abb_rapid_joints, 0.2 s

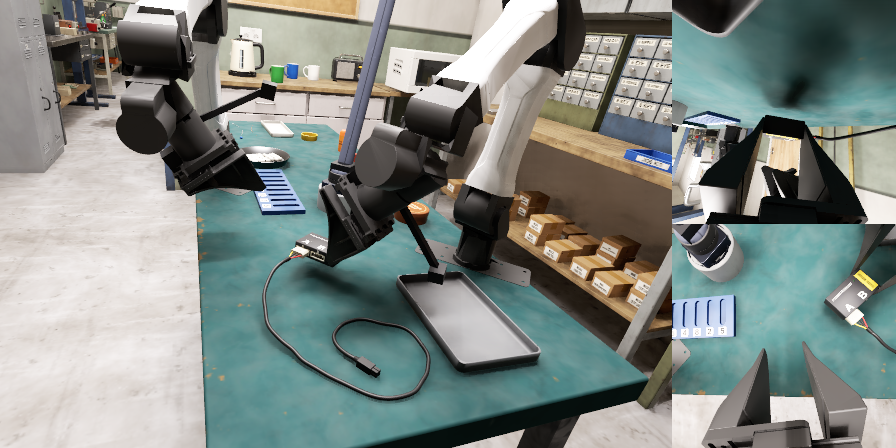R joints 32 22 91 82 60 65, 252 -41 121, -45 31 -84, 60 80 -2, 42. L joints 21 -12 138 37 47 -68, 264 129 47, -4 -72 -70, 100 -8 2, 44. Camera 759 334 346, -83 -37 -42, -45 89 11
T_ROB_R: MoveAbsJ [31.6,21.9,90.7,81.8,59.9,65.0], vmax, fine, tool0;
T_ROB_R: g_MoveTo 42.0;
T_ROB_L: MoveAbsJ [20.8,-11.6,137.6,36.7,46.7,-67.6], vmax, fine, tool0;
T_ROB_L: g_MoveTo 44.1;

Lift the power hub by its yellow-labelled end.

T_ROB_R: MoveAbsJ [33.8,24.9,86.9,81.5,59.0,66.9], vmax, fine, tool0;
T_ROB_L: MoveAbsJ [21.9,-8.3,130.4,48.4,44.7,-81.6], vmax, fine, tool0;
T_ROB_L: g_MoveTo 34.1;
